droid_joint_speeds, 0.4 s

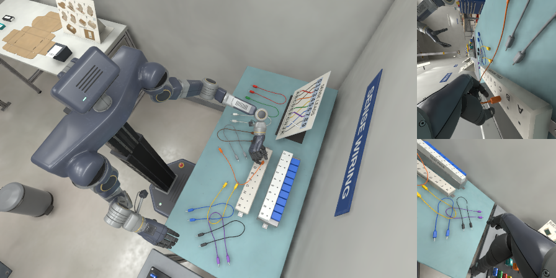R joints 99 14 -68 142 31 -109 -7, 321 -281 234, 0 0 -100, 100 0 0, 96, tips 15 -12 123, 21 106 124, 4 106 125, -13 107 122, -28 104 102. L joints 55 50 -78 53 115 -67 -158, 576 227 78, 70 -35 -63, 44 90 -1, 15, tips 15 -26 124, 15 -68 125, 6 -43 70, -9 -40 63, -21 -39 57. Torso joints 737. Base. Camera 623 -216 1222, -28 35 -89, 89 43 -12

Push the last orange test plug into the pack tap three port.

[0.01, -0.01, 0.00, 0.00, 0.00, 0.00, -0.01, 0.00, 0.000, 0.000, 0.000, 0.000, 0.000, 0.000, 0.000, 0.000, 0.000, 0.000, 0.000, 0.000, 0.000, 0.000, 0.000, 0.19, 0.05, -0.10, 0.25, 0.00, 0.00, 0.15, 0.85, 0.000, -0.002, 0.001, 0.002, 0.007, 0.000, 0.000, 0.000, 0.004, -0.002, 0.000, 0.002, 0.000, 0.000, 0.004, 0.000, 0.000, 0.000, 0.000]
